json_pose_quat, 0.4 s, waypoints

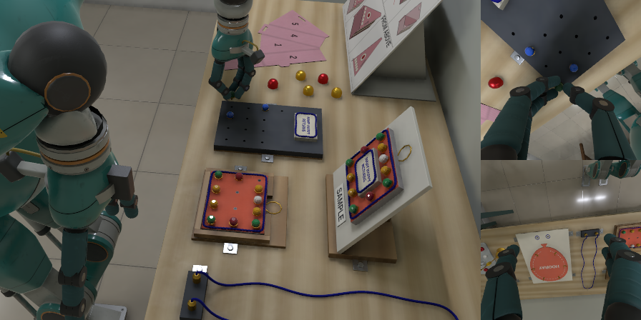R 359 -415 264, 0 0 -100, 0 100 0, 126, tips 0 -75 146, 12 74 147, -12 74 147. L 405 190 60, 1 0 -100, -67 -74 0, 4, tips 0 11 146, 12 -9 147, -12 -12 147. Base. Camera 544 -755 744, -9 73 -68, 99 15 3
{"right": {"position": [0.359, -0.415, 0.264], "rotation": [0.000, 0.000, 1.000, 0.000], "gripper": 0.126, "thumb": [0.000, -0.075, 0.146], "index": [0.012, 0.074, 0.147], "middle": [-0.012, 0.074, 0.147]}, "left": {"position": [0.405, 0.190, 0.060], "rotation": [0.001, -0.933, 0.360, -0.003], "gripper": 0.004, "thumb": [0.000, 0.011, 0.146], "index": [0.012, -0.009, 0.147], "middle": [-0.012, -0.012, 0.147]}, "base": [0.000, 0.000, 0.000]}

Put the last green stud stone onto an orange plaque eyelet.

{"left": {"position": [0.460, 0.052, 0.062], "gripper": 0.000, "thumb": [0.000, 0.008, 0.145], "index": [0.012, -0.007, 0.146], "middle": [-0.012, -0.007, 0.146]}}
